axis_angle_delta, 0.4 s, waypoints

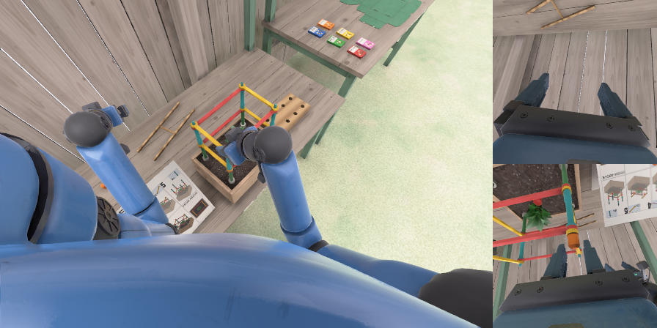R 395 131 1071, 34 57 -75, -86 51 0, 34. L 419 502 1085, 59 49 -64, -64 77 0, 94. Base. Camera 91 12 1603, 43 9 -90, 19 -98 0

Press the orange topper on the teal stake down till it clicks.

right position: 0.3 0.3 1.4; rotation: 0.83 -0.56 0.03 0.7
left position: 0.0 0.0 0.0
base: 0.0 0.0 0.0
